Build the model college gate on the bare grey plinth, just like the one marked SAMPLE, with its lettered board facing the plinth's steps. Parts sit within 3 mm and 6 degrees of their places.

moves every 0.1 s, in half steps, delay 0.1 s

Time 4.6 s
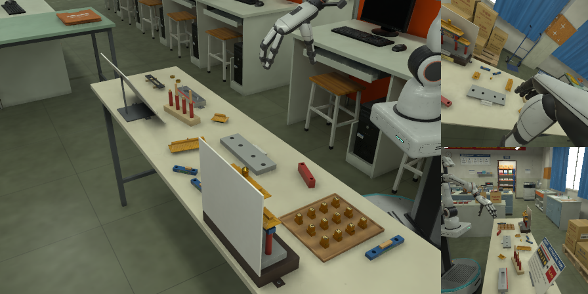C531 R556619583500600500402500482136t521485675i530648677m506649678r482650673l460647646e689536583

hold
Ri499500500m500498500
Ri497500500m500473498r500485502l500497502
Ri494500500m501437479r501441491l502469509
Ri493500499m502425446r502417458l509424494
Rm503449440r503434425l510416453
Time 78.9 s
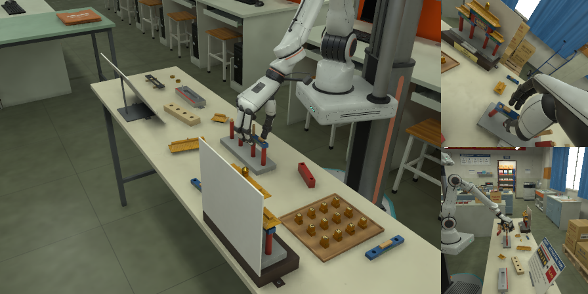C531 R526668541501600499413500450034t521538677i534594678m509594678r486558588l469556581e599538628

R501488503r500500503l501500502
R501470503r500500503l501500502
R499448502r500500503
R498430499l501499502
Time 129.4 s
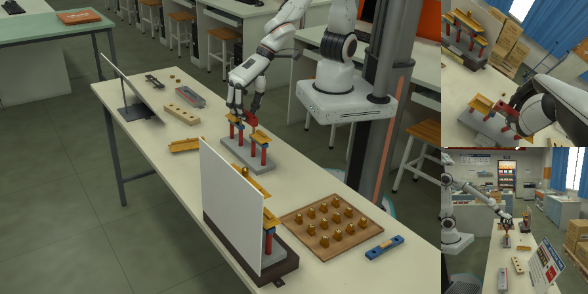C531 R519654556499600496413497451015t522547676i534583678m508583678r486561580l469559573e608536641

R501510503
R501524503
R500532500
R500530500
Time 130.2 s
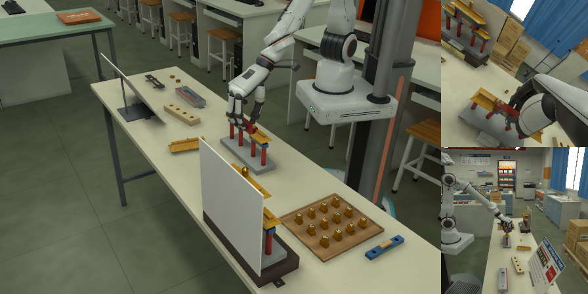C531 R519662556499600496413497451015t522547676i534583678m508583678r486561580l469559573e604536637

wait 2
Rt501507498i499496499m500498499
Rt500499500i500499500m500499500
Ri500501500m500501500
Rt500499500i500502500m500502500
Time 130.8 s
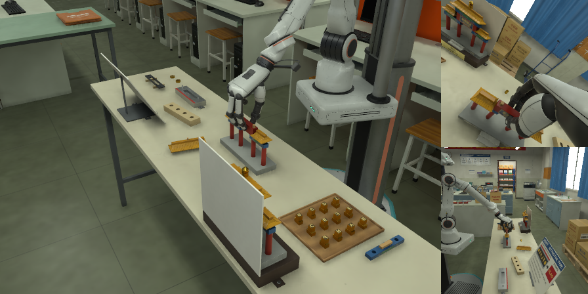C531 R519662556499600496413497451017t522545677i534583678m508583678r486561580l469559573e604536637

Rt500499500i500503500m500503500
Rt500498500i500503500m500503500
Rt500493500i500508500m500509500r500499502l501498503
Rt500495500r500497509l501496505
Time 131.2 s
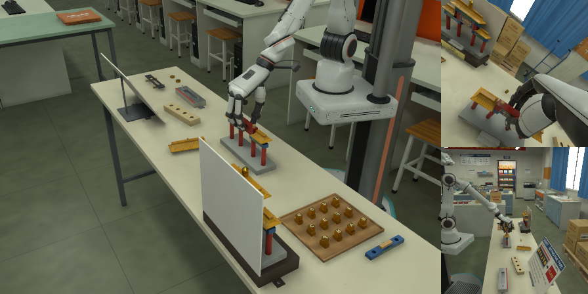C531 R519663556499600496413497451023t522543677i534587678m508587678r486561580l469559573e604536637

Ri500505500r500499507l501498508
Rr500499504l500500505
R499486502r500500503l500500502
R499468502l500500502
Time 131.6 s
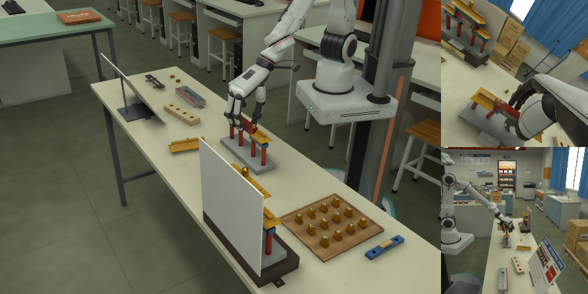C531 R519663556499600496413498451034t522539677i534594678m509594678r486558588l469556581e604536637

R507452492500496500500r499500503l500500502
R521444473500488500500r499500503l500500502
R540452450500480500500l501500502
R552472431503472499500r500499502
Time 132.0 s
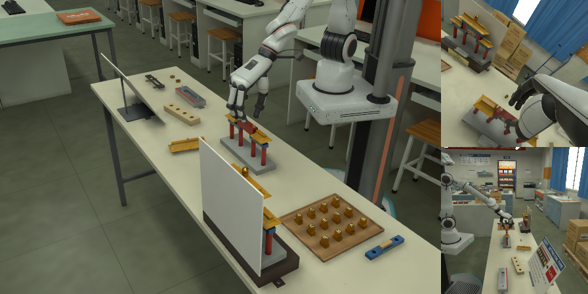C531 R522652551499600496416497446034t522539677i534594678m508594678r485558592l469556583e608536640

R561488417503466499500l501499501
R564498414501464498500r500499501
R564504414499466497500
R563506416496466499500
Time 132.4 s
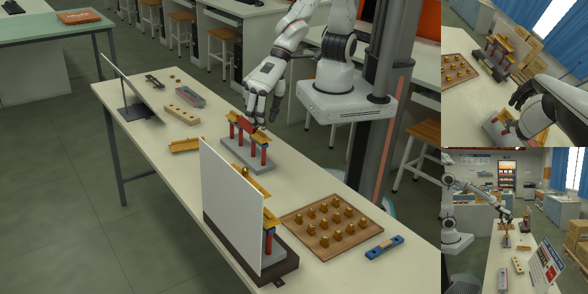C531 R535650534500600498432499427034t522539677i534594678m508594678r486557593l470555584e607536637

R563508416496466499500
R564510414499466497500
R563512416499466497500
R566514414497466497500
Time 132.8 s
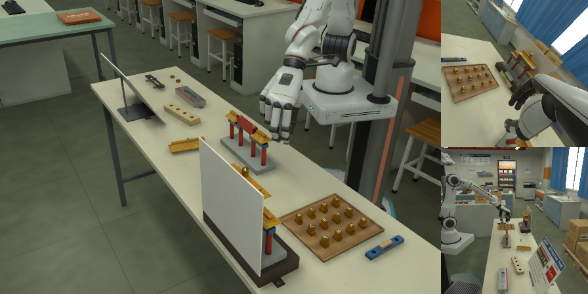C531 R548652515500600499453499412034t522539677i534594678m508594678r486557593l470555584e603538628

R563514416496466499500
R563514416498466499500
R563516417499468497500
R563518417497468497500
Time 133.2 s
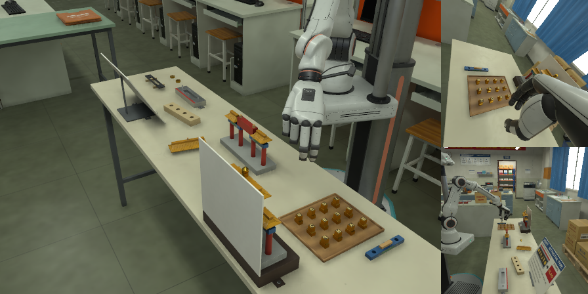C531 R562655496500600500477500403034t522539677i534594678m508594678r486557593l470555584e600542616

R563520417496466499500
R560520419496466499500
R563522416496468499500
R561524417496468499500
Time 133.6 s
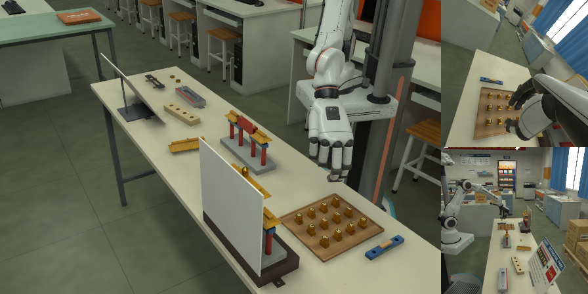C531 R576660477500600500503500400034t522539677i534594678m508594678r486557593l470555584e598549601

R560526419496468499500
R560528419496468499500
R560530421499470497500
R559534423499470497500
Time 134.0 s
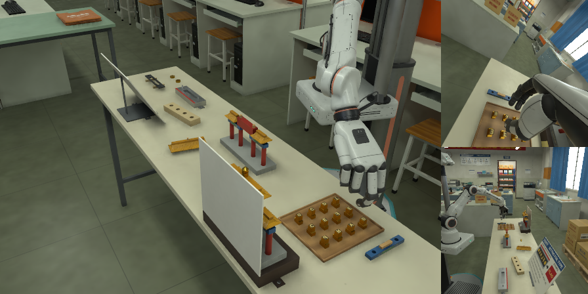C531 R589666459500600501527501404034t522539677i534594678m508594678r486557593l470555584e597562585

R553538427496470499500
R546540435496474499500
R538542449496480499500
R525544468496488499500
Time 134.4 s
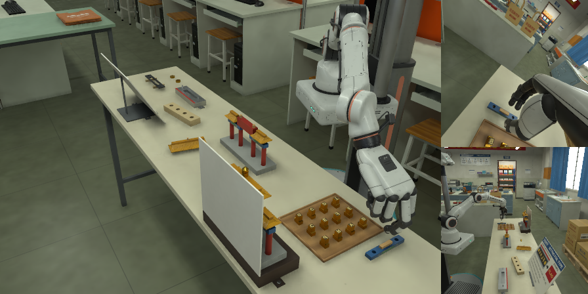C531 R601675442500600501549501413034t522539677i534594678m508594678r486557593l470555584e598586567

R513540485496494499500
R504534495
R500520500
hold
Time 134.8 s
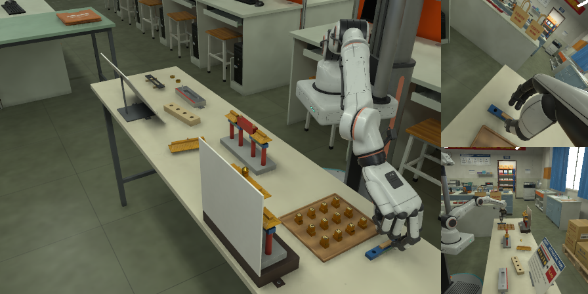C531 R603682440500600500551500414034t522539677i534594678m508594678r486557593l470555584e598592565

hold
R499498502
hold
hold
R497510503
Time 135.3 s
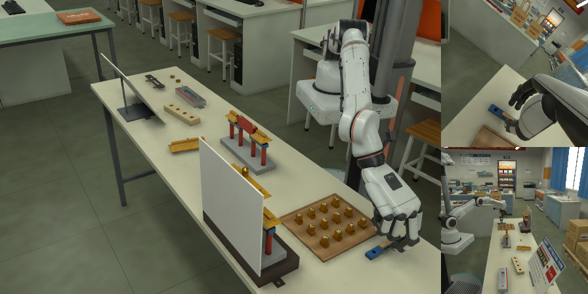C531 R603683440500600500551500414034t522539677i534594678m508594678r486557593l470555584e598592565

R497522503
R497530503
R499524502
R499518502
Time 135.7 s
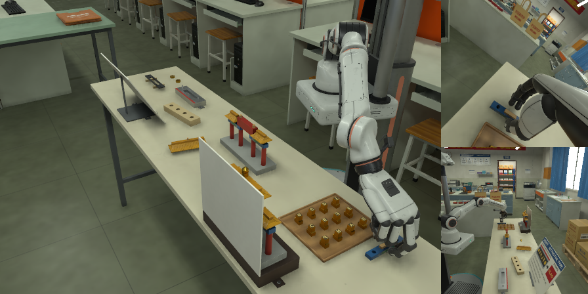C531 R603688440501600500551500414034t522539677i534594678m508594678r486557593l470555584e598594564

R501512503
R501506503
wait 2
Rt500505500i500495500m500495500
hold
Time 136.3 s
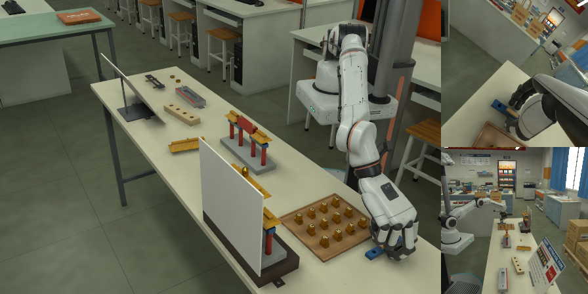C531 R603690440500600500551500414034t522538677i534594678m508594678r486557593l470555584e598595563

Rt500505500i500495500m500495500
Rt500505500i500495500m500495500
Rt500506500i500495500m500495500
Rt500506500i500495500m500495500
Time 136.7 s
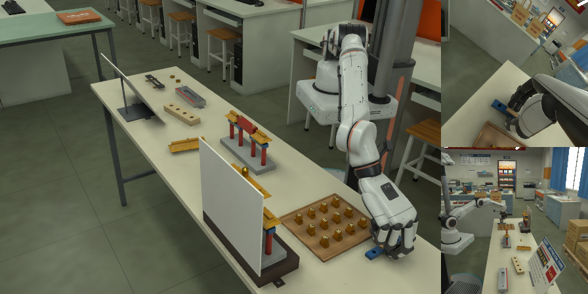C531 R603690440500600500551500414024t522542677i534587678m508588678r486557593l470555584e598595563

Rt500507499i500495500m500495500
Rt500504499i500494500m500495500
Rt500506498i500498499m500499499
Rt501512497i499497498m500497498r500500497l500501498
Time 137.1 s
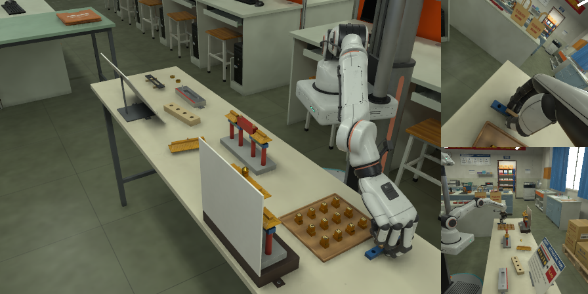C531 R603690440500600500551500414016t521544677i534582679m509582679r486557593l470555584e598595563

Rt501518495i498495497m500495497r500500496l501501496
Rt501518495i498493498m500494497r500500496
R501496503r500500496l501501496
R501486503r500501496l501501497
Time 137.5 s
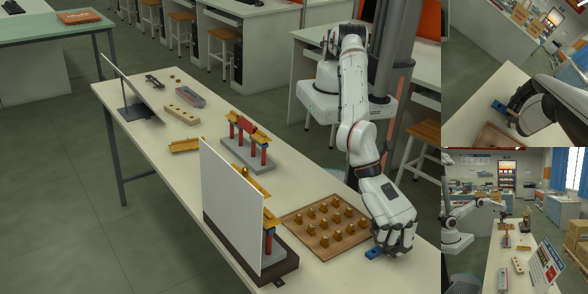C531 R603690440500600500551500414015t521546677i533582678m509583678r486557590l470556581e598595563

R499476502i499492497m500493497r500501496l501501497
R499468502r500501496l500501497
R499472502
R501476503m499493497r500501496l500501497
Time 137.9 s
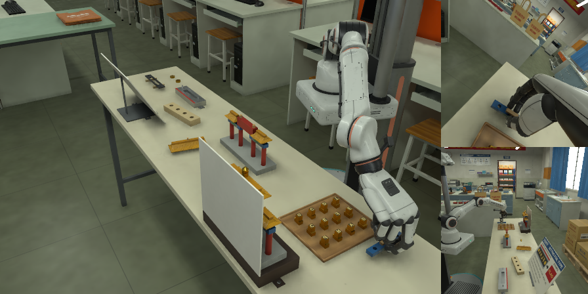C531 R603685440500600500551499414015t521546677i534582678m509583678r486558584l470558576e598593564

R501484503
Rt502516496r500501497l500501497
Rr499502498
hold
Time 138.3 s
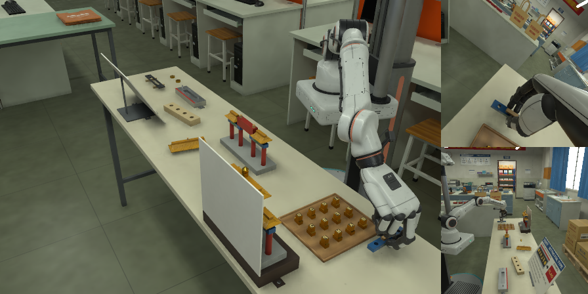C531 R603683440500600500551500414015t521546677i534582678m509583678r486559580l469559573e598592565

hold
R494480511500504500500
R487464521500508500500
R472452541500514500500
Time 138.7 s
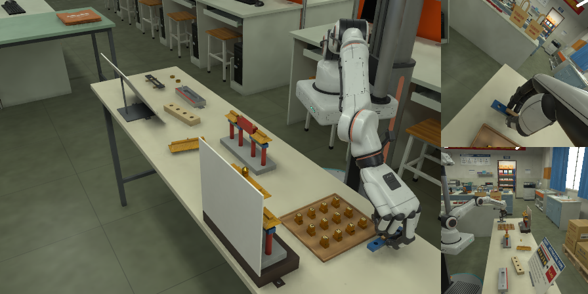C531 R602682440500600500550500413015t521546677i534582678m509583678r485560579l469559572e598590565

R457458560500522500500
R449458574500528500500
R443462583502532501500
R440464586504534501500
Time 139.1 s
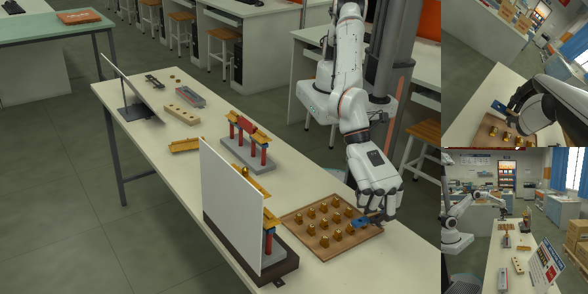C531 R594672452501600499536499407014t521546677i534582678m509583678r485560579l469559572e597571576

R442466586504532501500
R440468586504532501500
R440470586504532501500
R438472587504534501500
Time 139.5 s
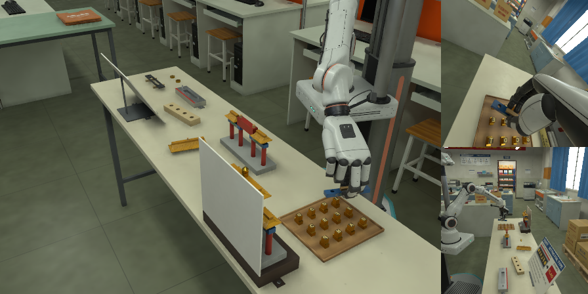C531 R580665470501600499510499401014t521546677i534582678m509583678r485560579l469559572e597555593

R440472588504534501500
R440472588504534499500
R438474585504532501500
R435476588504534501500
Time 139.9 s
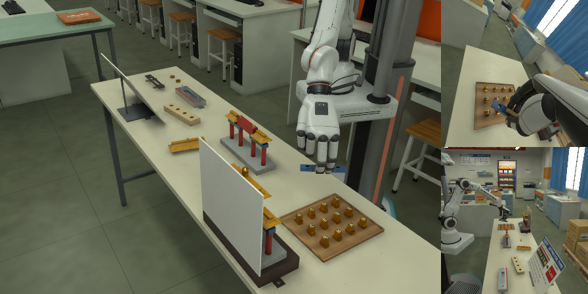C531 R567659489502600499484499401014t521546677i534582678m509583678r485560579l469559572e598545608

R438476587504534501500
R438476587504534501500
R438476587504532501500
R435478588504534501500
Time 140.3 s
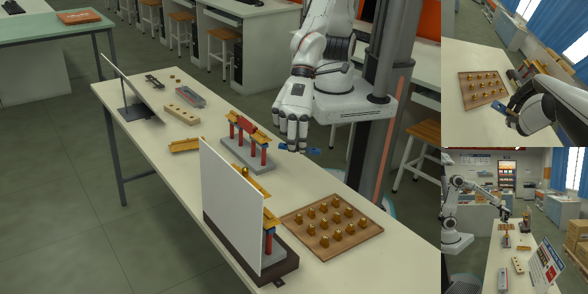C531 R552653510502600498456499410014t521546677i534582678m509583678r485560579l469559572e602539625

R435480588506534502500
R435480588506534500500
R436482586504534501500
R435484590504536501500
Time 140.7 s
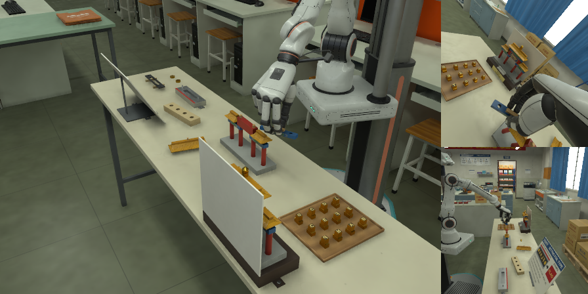C531 R539650527502600499437501422014t521546677i534582678m509583678r485560579l469559572e605537633

R437486589504534501500
R442488582504532501500
R447494573504528501500
R455504561504524501500
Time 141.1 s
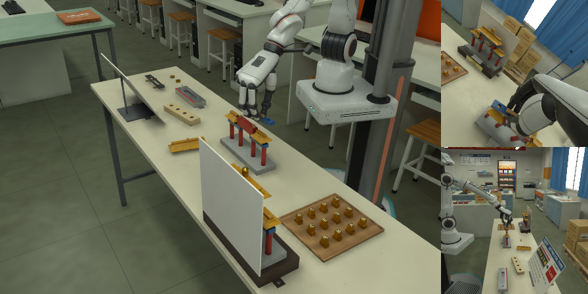C531 R525647547503600498418501443014t521546677i534582678m509583678r485560579l469559572e608536641

R466512546504518501500
R481518527504510501500
R492520510
R499512504
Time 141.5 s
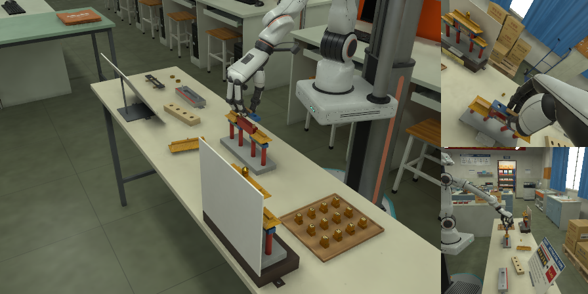C531 R519650555503600499412502452014t521546677i534582678m509583678r485560579l469559572e608536641

R499502502
Rt503516495r500501500
hold
hold
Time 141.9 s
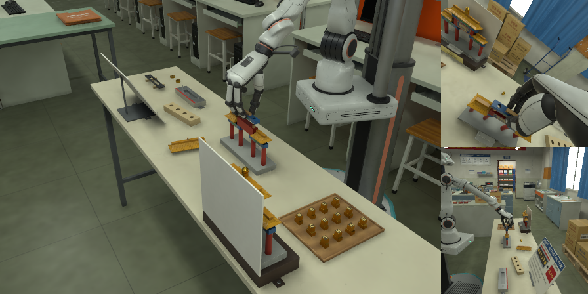C531 R519651556503600500412502453015t522546677i534582678m509583678r485560580l469559572e607536640

hold
R499504502
R499510502
R499510502
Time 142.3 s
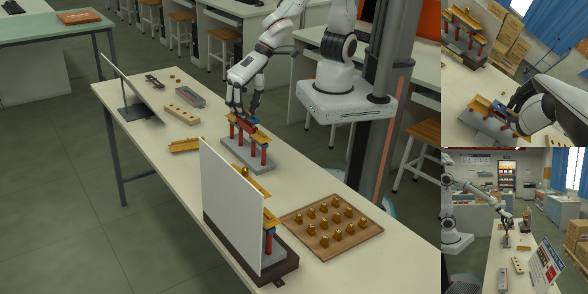C531 R518652556503600500412502453014t522547677i534582678m509583678r486561580l469559572e607536640

R501508503499502502500
R501506503
R501504503
R499504502
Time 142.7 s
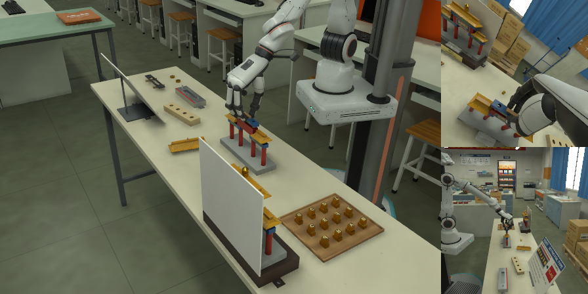C531 R518654555502600500412502453014t522547677i534582678m509583678r486561580l469559572e606536639

R501504503
hold
hold
hold
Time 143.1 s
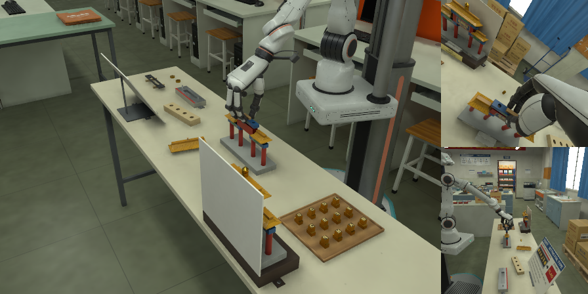C531 R518655556502600500412502453014t522547677i534582678m509583678r486561580l469559572e606536639

R499504502
R499510502
R501508503
R501502503
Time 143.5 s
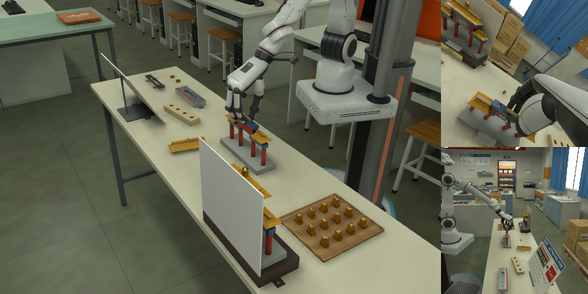C531 R518657555502600500412502453014t522547677i534582678m509583678r486561580l469559572e605536638

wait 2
Rt501508498i499496499m500496499
Rt500500501i500499500m500499500
Rt500499500i500501500m500501500
Rt500499500i500502500m500502500
Rt500499499i500503500m500503500
Rt500498500i500503500m500503500
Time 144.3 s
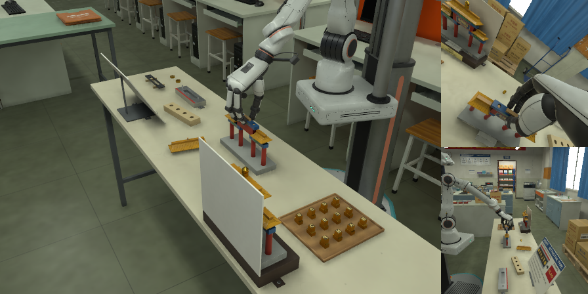C531 R518657556502600500412502453018t522544677i534584678m509584678r486561580l469559572e605536638

Rt500493500i500509500m500509500r500499502l501498504
Rt500495500r500497509
Rr500499507l501497508
Rr500499503
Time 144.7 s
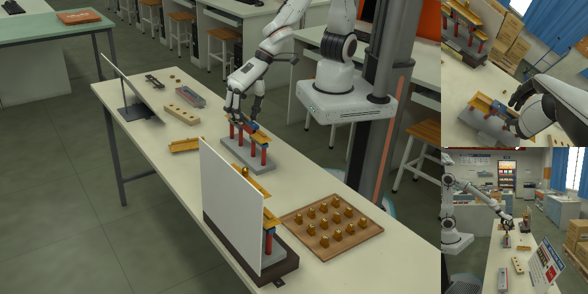C531 R518657556502600500412502453032t522539677i534592678m509593678r486559583l469557575e605536638

Rr500500503l500500504
Rl501500503
R501488503r500500503
R501468503r500500503l501500502
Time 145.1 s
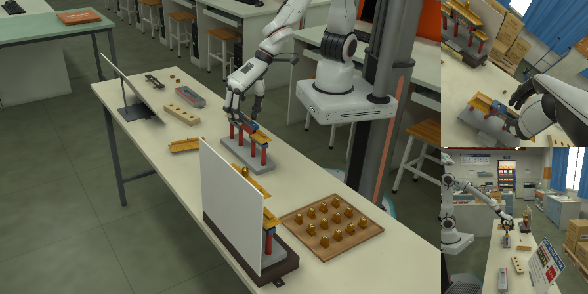C531 R518657556502600500412502453034t522538677i534594678m509594678r486558590l470556582e605536638

R494454504500494500500t500501500r500500503l500500502
R481452506500484500500r500499502
R470464509498478499500r500499502
R467486510498474499500
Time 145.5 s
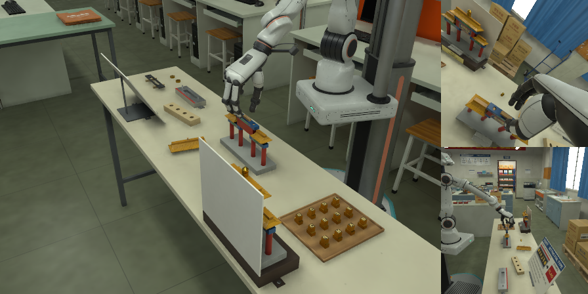C531 R516648556501600500414501448033t522539677i534594678m509594678r486558593l469556584e607536641

R465498512499474502500
R467504512499474502500
R467504512497474501500
R466508514497474501500
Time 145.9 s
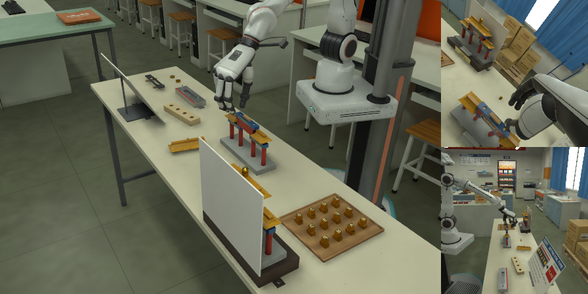C531 R509647558501600500426501432033t522539677i534594678m509594678r486557594l469556585e603536639

R462510513497472501500
R462512513497470501500
R458514513497466501500
R455516515497464501500
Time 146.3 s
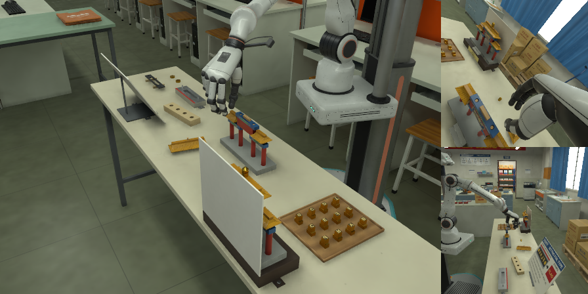C531 R501649560500600499443499418033t522539677i534594678m509594678r486557594l469556585e595538636

R453520516497464501500
R453522516496464501500
R453522516496464501500
R455524517497464501500
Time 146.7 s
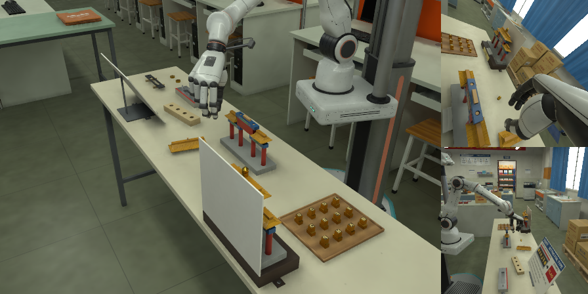C531 R489654563500600497471497404033t522539677i534594678m509594678r486557594l469556585e576545632

R455526517497464501500
R453528516497466501500
R453530514497466501500
R455532515498466499500
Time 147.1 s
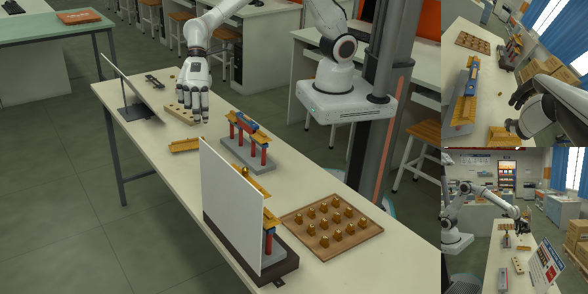C531 R478660566500600495499495400033t522539677i534594678m509594678r486557594l469556585e560555630

R457534515498466499500
R460536514498470499500
R470538509498476499500
R477542507499482502500
